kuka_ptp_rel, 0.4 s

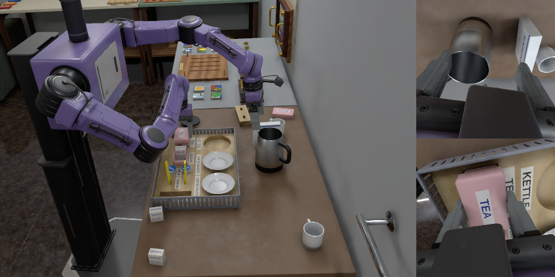R joints 55 2 96 97 -83 -122 36, 328 108 73, 0 -1 -100, 99 12 0, 57. L joints 92 16 81 66 -63 -93 -106, 623 60 182, 14 -1 -99, 9 100 0, 94. Torso joints 764. Base. Camera 651 -1192 937, -14 82 -56, 99 13 -5

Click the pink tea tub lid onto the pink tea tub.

R: PTP_REL {A1 -0.42, A2 -0.03, A3 -0.41, A4 -0.63, A5 -1.09, A6 1.03, A7 -0.91}
R: GRIP(48.0)
